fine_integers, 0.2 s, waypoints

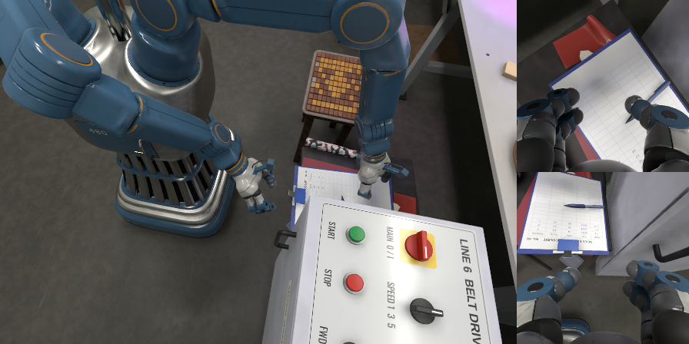R 213 405 552, 18 68 -71, 98 -4 20, 53, tips 0 -39 116, 15 37 117, -15 37 117. L 107 699 520, 22 37 -91, 88 -47 2, 53, tips 0 39 116, 15 -37 117, -15 -37 117. Camera 500 415 1253, -44 -6 -89, -19 98 3
21297,40480,55171,-18076,-18743,-9349,5350,0,-3890,11560,1529,3719,11699,-1530,3719,11699,10651,69939,52028,-24661,-14883,-5657,5312,0,3868,11595,1520,-3705,11744,-1521,-3705,11744

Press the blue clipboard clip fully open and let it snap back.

19662,44182,53642,-17798,-19011,-9309,5428,0,-3928,11565,1529,3810,11721,-1530,3810,11721,11554,71072,50999,-24242,-15140,-4629,5336,0,3904,11600,1520,-3707,11769,-1521,-3707,11769
